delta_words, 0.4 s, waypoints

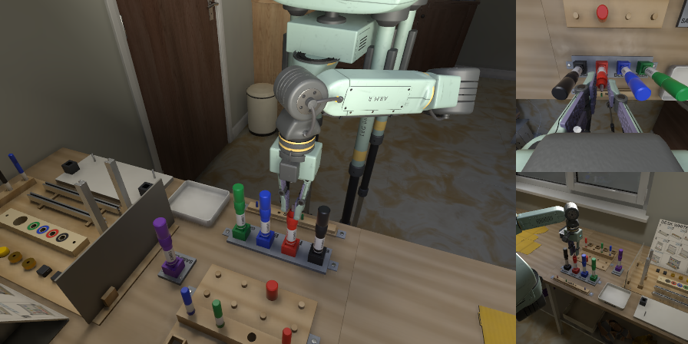R 62 449 457, 0 100 0, -93 0 38, 18. Base. Camera 1355, -1 62 79, 100 2 0

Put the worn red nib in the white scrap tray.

R right 0 close 18
